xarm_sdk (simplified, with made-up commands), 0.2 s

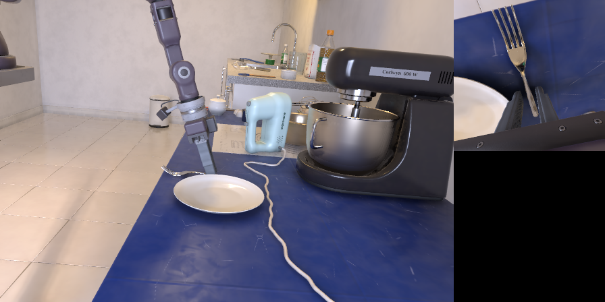R 607 83 758, 34 0 -94, 0 100 0, 25. Camera 620 -744 1073, 3 95 -30, 100 0 9
arm.set_servo_cartesian([607.1, 82.6, 757.8, -179.8, 19.8, 179.9])
arm.set_gripper_position(189)

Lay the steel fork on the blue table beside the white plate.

arm.set_servo_cartesian([607.7, 82.2, 757.6, -179.9, 20.0, 179.9])
arm.set_gripper_position(0)
